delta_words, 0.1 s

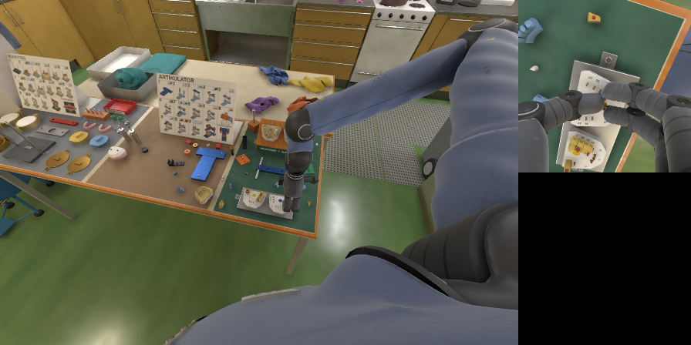R 114 720 415, -1 100 1, -3 1 -100, 0, tips 0 -12 159, 15 8 160, -15 10 160. Base. Head -20 52. Camera 780, 0 79 61, 100 0 0

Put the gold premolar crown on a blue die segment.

R left 1 down 6 near 3 tipaway 0t500502499i500500500m500498499 B500500500
